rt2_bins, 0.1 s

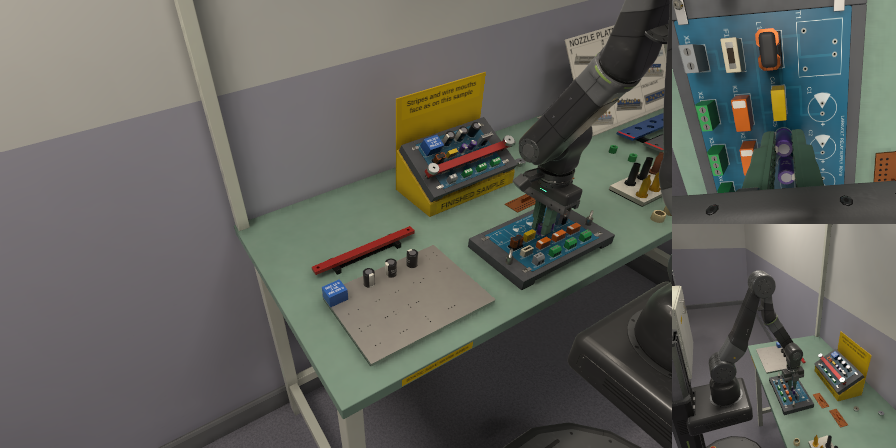R 405 -55 35, 0 0 -100, 100 0 0, 14. Base. Camera -99 684 693, 72 -33 -61, -48 -88 -8

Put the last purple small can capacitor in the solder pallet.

0 128 128 128 128 128 128 187 128 128 128
